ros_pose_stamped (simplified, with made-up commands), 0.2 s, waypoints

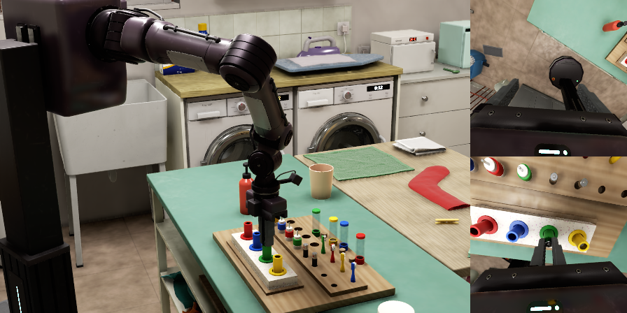R 309 -396 105, 0 0 -100, -19 -98 0, 11. L 369 299 535, 0 0 -100, 0 -100 0, 110. Base. Camera -718 -1385 809, 65 69 -32, 72 -69 -3
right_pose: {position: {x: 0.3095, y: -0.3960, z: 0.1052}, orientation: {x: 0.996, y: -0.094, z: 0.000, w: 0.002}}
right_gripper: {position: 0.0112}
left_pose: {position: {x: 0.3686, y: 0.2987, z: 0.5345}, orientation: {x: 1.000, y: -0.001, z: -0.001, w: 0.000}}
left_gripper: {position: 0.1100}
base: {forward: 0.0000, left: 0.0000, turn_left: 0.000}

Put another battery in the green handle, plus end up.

right_pose: {position: {x: 0.3093, y: -0.3957, z: 0.1054}, orientation: {x: 0.996, y: -0.093, z: -0.001, w: 0.001}}
right_gripper: {position: 0.0252}
left_pose: {position: {x: 0.3686, y: 0.2987, z: 0.5345}, orientation: {x: 1.000, y: -0.001, z: 0.000, w: 0.000}}
base: {forward: 0.0000, left: -0.0002, turn_left: 0.000}
